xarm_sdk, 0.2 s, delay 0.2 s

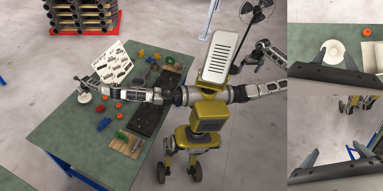R 278 -373 1158, 0 0 -100, 0 100 0, 110. L 343 820 936, 35 38 -85, 73 -69 0, 58. Base. Camera -629 397 1933, 67 -4 -74, -5 -100 1
right.set_servo_cartesian([278.2, -372.6, 1157.6, 180.0, 0.1, -179.9])
right.set_gripper_position(850)
left.set_servo_cartesian([343.0, 819.9, 935.9, -179.7, -31.3, 46.4])
left.set_gripper_position(446)
base.move(0.0, 0.0, 0.0)

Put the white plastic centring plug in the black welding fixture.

right.set_servo_cartesian([278.1, -372.7, 1157.6, 180.0, 0.0, -179.9])
left.set_servo_cartesian([345.1, 821.1, 934.8, -179.9, -31.3, 46.7])
base.move(-0.1, 0.0, 0.0)
